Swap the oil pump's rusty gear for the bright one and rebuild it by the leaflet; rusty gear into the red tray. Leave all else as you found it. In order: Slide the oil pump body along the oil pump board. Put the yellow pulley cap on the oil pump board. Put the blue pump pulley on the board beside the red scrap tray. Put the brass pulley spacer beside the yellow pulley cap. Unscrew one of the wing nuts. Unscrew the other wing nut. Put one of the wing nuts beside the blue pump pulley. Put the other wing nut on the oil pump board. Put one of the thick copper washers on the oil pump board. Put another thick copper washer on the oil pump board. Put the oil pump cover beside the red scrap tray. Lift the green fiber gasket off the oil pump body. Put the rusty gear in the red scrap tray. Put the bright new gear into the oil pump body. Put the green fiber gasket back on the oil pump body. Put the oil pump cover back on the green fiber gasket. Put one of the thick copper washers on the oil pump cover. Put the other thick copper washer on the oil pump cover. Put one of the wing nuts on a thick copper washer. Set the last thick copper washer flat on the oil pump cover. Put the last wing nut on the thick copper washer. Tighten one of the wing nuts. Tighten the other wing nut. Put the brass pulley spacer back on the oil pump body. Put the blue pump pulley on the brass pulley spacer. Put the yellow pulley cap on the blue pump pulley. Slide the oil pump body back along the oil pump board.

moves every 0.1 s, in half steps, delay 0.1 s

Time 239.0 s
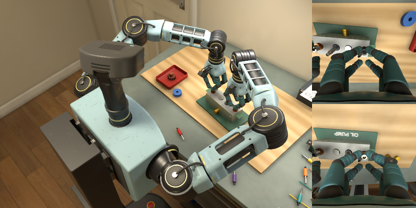C549 R556734447500600500564500423006t519489631i519511631m481511631r481489631e556673370 L537734474500600500436500577005t519511631i519489631m481489631r481511631e462669484

R497508499500620500500 L497508499500620500500e500514504
R499500498500636500500 L497502499500636500500
R499500498500640500500r500499500 L497500499500640500500m500499500
R497500499500642500500i500500501 L497500499500642500500t500501500
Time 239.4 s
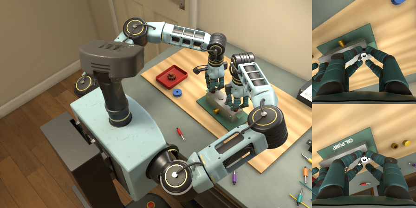C549 R556737447500600500512500401006t519489631i519511631m481511631r481489631e556672370 L537737474500600500489500599005t519510631i519489631m481489631r481511631e462671485

R497498499500642500500 L497500499502642499500
R497498499500642500500 L499500498501642497500
R497500499500642500500e490482507 L499500498501642497500
R497500499500642500500 L497500499500642500500t500501499
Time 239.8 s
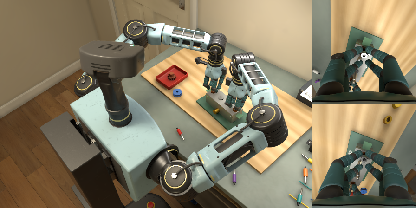C549 R556737447500600500434500425005t519489631i519511631m481511631r481489631e555670371 L537737474500600500566500575005t519511631i519489631m481489631r481511631e461674487

R497500499500642500500 L497498499500642500500
R497498499500642500500i500501500 L497498499500642500500
R497498499500642500500 L499498498502642499500
R497498499500642500500 L499498498502642499500t499501501i500501500m500501500r500498500e502506499
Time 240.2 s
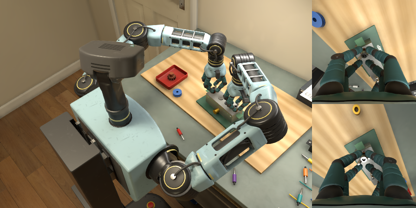C549 R556737447500600500400500498005t519489631i519510631m481511631r481489631e554667371 L537737474500600499600500501006t519511630i519489631m481489631r481511631e461677487

R499498498500642500500i500502500e485478510 L499498498502642499500t500498500i500506498m500506498r500493498
R499498498500642500500 L497500499500642500500t500494498i500511495m500511495r500489495
R499490498500608500500r500501500 L497492499500608500500
R499476498500548500500 L497478499500548500500t500497499i500503499m500505498r500497498
